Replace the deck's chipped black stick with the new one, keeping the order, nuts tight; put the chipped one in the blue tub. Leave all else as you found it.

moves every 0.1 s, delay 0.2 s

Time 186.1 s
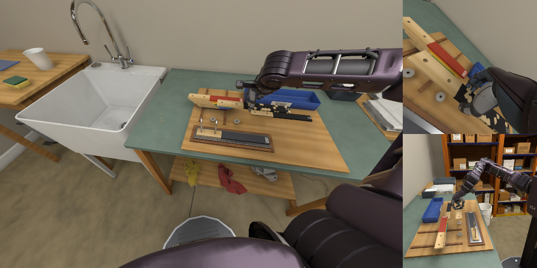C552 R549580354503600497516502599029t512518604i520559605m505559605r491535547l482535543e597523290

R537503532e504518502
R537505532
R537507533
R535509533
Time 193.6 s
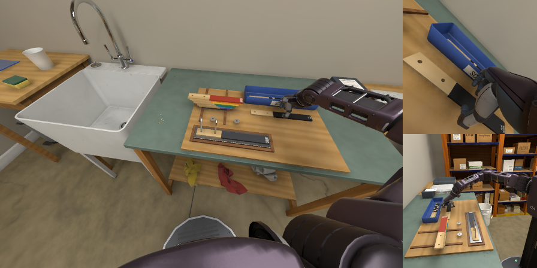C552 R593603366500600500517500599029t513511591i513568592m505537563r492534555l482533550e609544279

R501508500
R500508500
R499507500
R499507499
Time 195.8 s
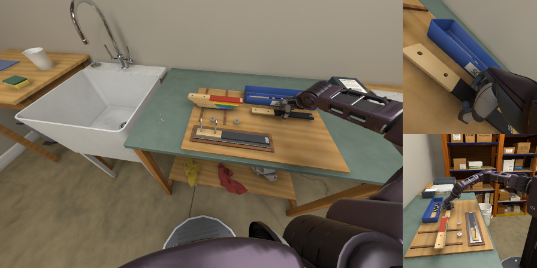C552 R594602366500600500517500599018t514517591i515559592m506537557r492534551l482533546e609544278

R495458497
R488460494m500501498r500501498l500501499
R478467489
R470476485
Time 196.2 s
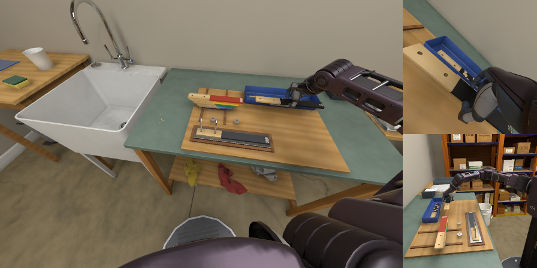C552 R593584365500600501517499599018t514517591i515559592m506537554r492534549l482534544e609541277

R465487482
R462496481r499501499l500501499
R461499481e498496503
R461500481e498493503
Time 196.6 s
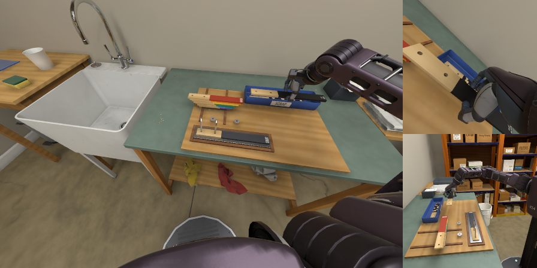C552 R582576360500600501517499599019t514517591i515559592m506538553r492534548l482535543e610540277

R461500480
R461501480
R461501480
R461501480e490486513
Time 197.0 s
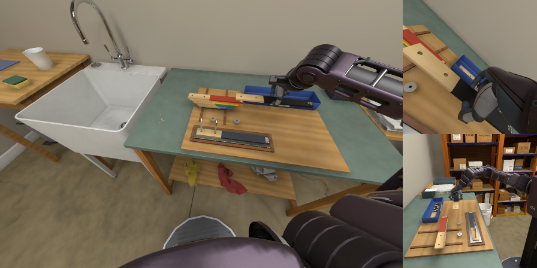C552 R566576351500600501517499599019t514517591i515559592m506538553r491535547l482536543e608538279

R461500481e487478514
R460500480e482475517
R461500480e479472517
R462501481499499501500e477469515
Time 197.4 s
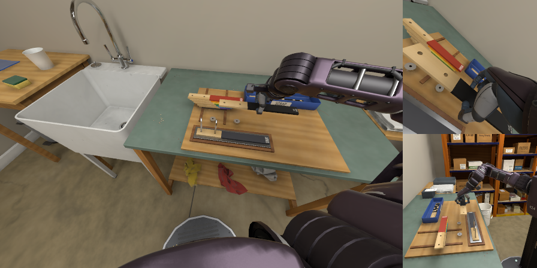C552 R549577343500600501517499599019t514517591i515559592m506538553r491535547l482536543e604532285

R467500484e476471513
R475500487e477477510
R486500492
R495499497500500500500
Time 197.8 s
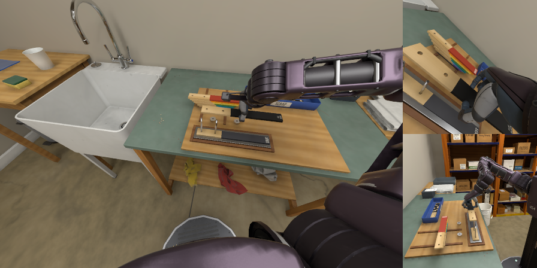C552 R534577335500600500516500599019t514517591i515559592m506538553r491535547l482536543e594519292

hold
hold
hold
R499500499
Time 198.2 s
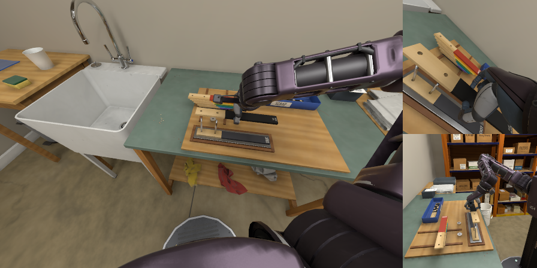C552 R530577334500600500516500599019t514517591i515559592m506538553r491535547l482536543e590516293

R499503499
R500509500499500500500
R500513500
R500512500
R499510499
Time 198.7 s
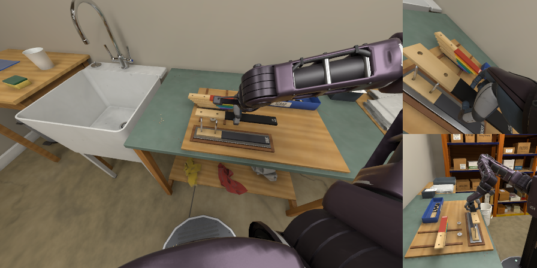C552 R530579334500600499516501599019t514517591i515559592m506538553r491535547l482536543e590517294

R499508499
R499508499
R499508499
R499506499
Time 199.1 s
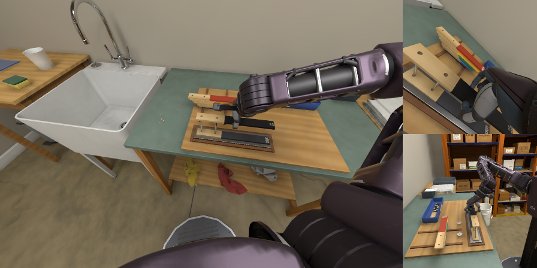C552 R531584334500600499516501599019t514517591i515559592m506538553r491535547l482536543e590519296

hold
hold
hold
R499504500
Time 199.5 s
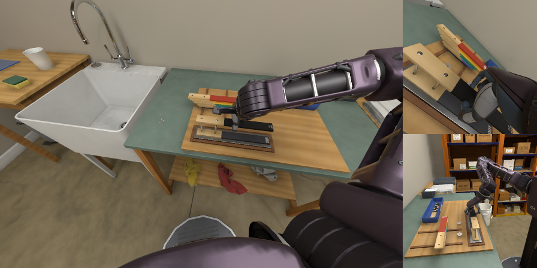C552 R531586334500600499516501599019t514517591i515559592m506538553r491535547l482536543e590520296

R499509500
R499513500e497503504
R499514499
R499513499
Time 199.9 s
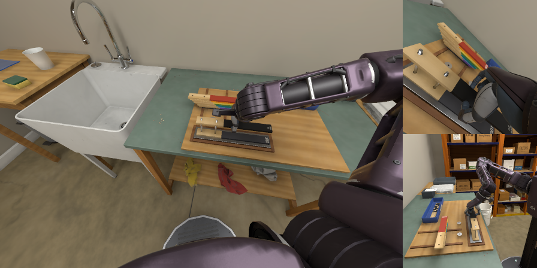C552 R531589334500600499516501599019t514517591i515559592m506538553r491535547l482536543e590521297

R499511499
R499507499
hold
hold
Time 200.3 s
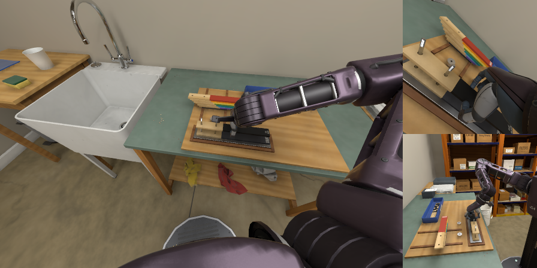C552 R531595334500600499516501599019t514517591i515559592m506538553r491535547l482536543e588524299

hold
R499504500
R499510500
R499514500
R499515499
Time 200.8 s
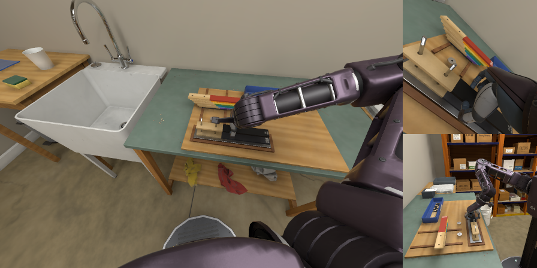C552 R531595334500600499516501599019t514517591i515559592m506538553r491535547l482536543e588524300

R499513499
R499510499
R500506499
hold
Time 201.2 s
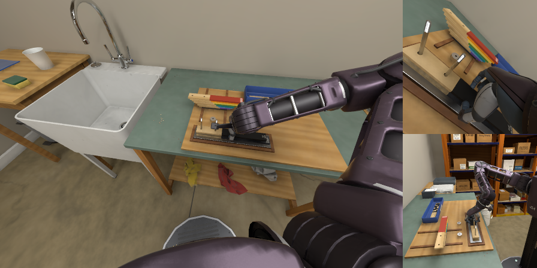C552 R530602334500600499516501599019t514517591i515559592m506538553r491535547l482536543e587528302

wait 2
Rt500505498i500494498
Rt500501500i500499500
Rt500498500i500502500
R499498499t499495500i500504500
R499489499t497493499i499507499m500499502r500500501l500500501e501491496
